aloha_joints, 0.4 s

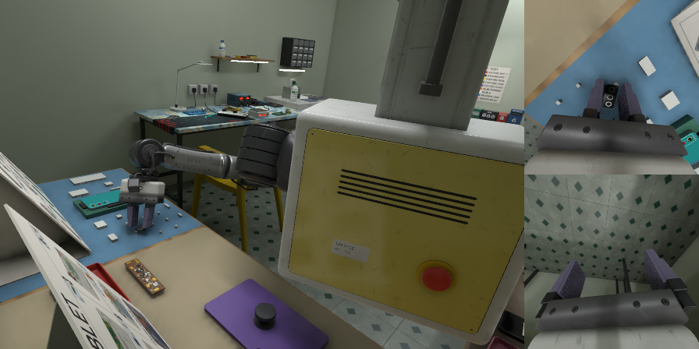R joints 81 18 -116 99 -104 64 -94, 448 -35 726, 0 0 -100, 0 -100 0, 94. L joints 63 18 99 128 -89 -93 52, 43 557 877, -36 -16 -92, -34 94 -3, 26. Torso joints 264. Base. Camera -499 28 1310, 87 34 -37, 40 -91 9
[1.098, 0.309, 1.723, 2.232, -1.553, -1.621, 0.903, 0.28, 1.412, 0.307, -2.019, 1.721, -1.819, 1.112, -1.635, 1.00, 0.264, 0.000, 0.000, 0.000]

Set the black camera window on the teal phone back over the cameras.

[1.093, 0.303, 1.740, 2.229, -1.532, -1.611, 0.914, 0.28, 1.412, 0.307, -2.019, 1.720, -1.819, 1.112, -1.635, 1.00, 0.264, 0.000, 0.000, 0.000]
